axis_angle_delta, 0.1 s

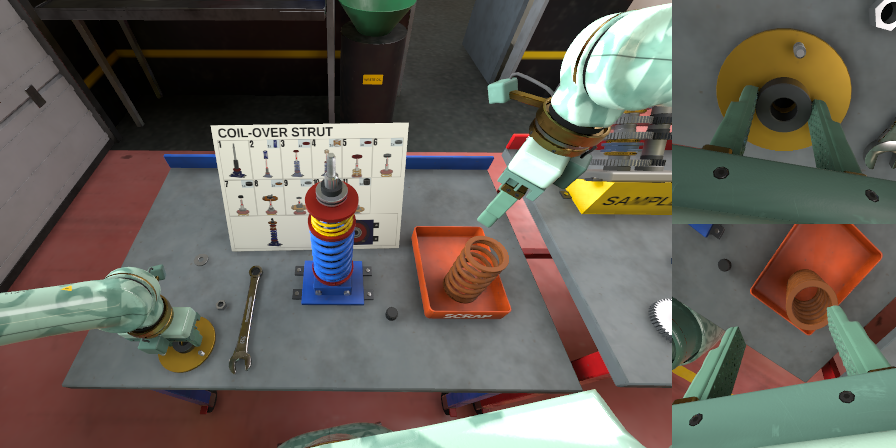R 394 -303 308, 9 7 -99, 64 -77 0, 70. L 373 259 24, 1 0 -100, -17 -98 -1, 44. Base. Head -10 53. Camera 149 -13 639, 59 -11 -80, -17 -98 0

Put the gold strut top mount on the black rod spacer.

right position: 0.0 0.0 0.0
left position: 0.0 0.0 0.8; gripper: 3.4
base: 0.0 0.0 0.0
head: 0.1 0.1
